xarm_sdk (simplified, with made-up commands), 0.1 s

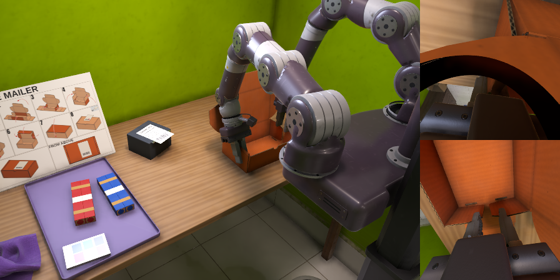R 455 -134 83, 6 0 -100, 100 4 6, 32. L 413 90 42, -44 -3 -90, 2 -100 2, 14. Base. Camera -356 729 790, 69 -46 -56, -54 -84 2
right.set_servo_cartesian([455.4, -133.5, 82.7, 176.4, 0.0, 92.1])
right.set_gripper_position(293)
left.set_servo_cartesian([413.2, 89.6, 41.5, 178.8, 25.9, 0.7])
left.set_gripper_position(127)
base.move(0.0, 0.0, 0.0)

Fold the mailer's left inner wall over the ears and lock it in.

right.set_servo_cartesian([453.4, -133.8, 75.0, 176.8, 0.0, 92.0])
right.set_gripper_position(298)
left.set_servo_cartesian([411.0, 90.6, 34.8, 179.1, 26.3, 0.8])
left.set_gripper_position(105)
base.move(0.1, 0.0, 0.0)
